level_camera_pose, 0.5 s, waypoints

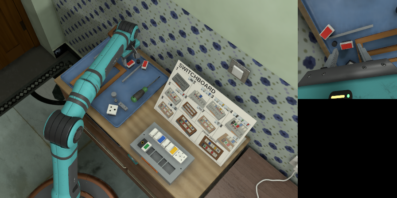R -95 1431 995, 0 100 0, -71 0 -70, 59. Camera 1500, 0 88 47, 100 0 0
R476858499500600500429500430059

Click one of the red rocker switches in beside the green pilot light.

R477866499500600500428500430059
